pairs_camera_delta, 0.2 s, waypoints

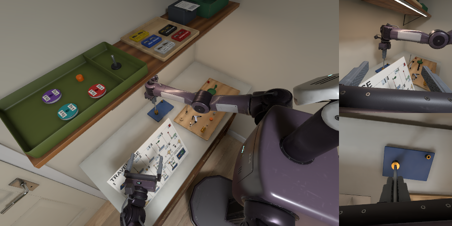R -103 -79 1081, 4 58 81, 47 -73 49, 9. L -94 186 662, 13 -76 63, 99 6 -13, 110. Base. Camera 988, -5 -58 -81

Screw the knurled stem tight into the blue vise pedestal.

R: position x=-1 y=-1 z=+0 rotation rx=+0.0 ry=+0.4 rz=+0.5 grip=+10 | L: position x=+0 y=+0 z=+0 | base forward=+0 left=+0 turn_left=+0.0
